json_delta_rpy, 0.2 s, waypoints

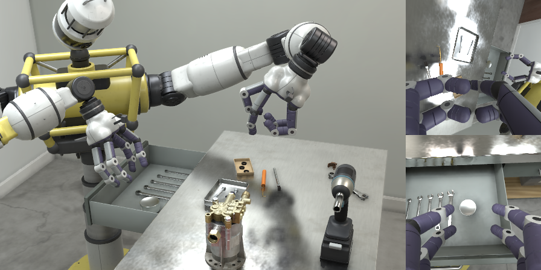R 435 133 161, 26 41 -87, 83 -55 0, 92, tips 29 -59 235, 29 59 235, -29 58 234, -29 -58 234. L 614 542 355, -17 -53 -83, -26 -79 56, 0, tips 0 0 235, 29 -18 173, -29 -18 173, -29 18 173. Camera 2104 71 1045, -89 18 -41, 21 98 -3

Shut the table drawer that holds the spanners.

{"right": {"position": {"x": -20.3, "y": -51.8, "z": -4.1}, "rotation": {"roll": -1.5, "pitch": 0.8, "yaw": -0.2}, "thumb": {"thumb_x": 0.0, "thumb_y": 0.2, "thumb_z": 0.0}, "index": {"index_x": 0.0, "index_y": -0.5, "index_z": 0.0}, "middle": {"middle_x": 0.0, "middle_y": 0.4, "middle_z": 0.1}, "ring": {"ring_x": 0.0, "ring_y": -0.2, "ring_z": 0.1}}, "left": {"position": {"x": 0.3, "y": 0.1, "z": 0.0}, "rotation": {"roll": 0.1, "pitch": -0.2, "yaw": 0.0}, "thumb": {"thumb_x": -0.1, "thumb_y": 0.3, "thumb_z": 0.1}, "index": {"index_x": 0.0, "index_y": 0.1, "index_z": 0.1}, "middle": {"middle_x": 0.0, "middle_y": -0.1, "middle_z": -0.1}, "ring": {"ring_x": 0.0, "ring_y": 0.1, "ring_z": -0.1}}}
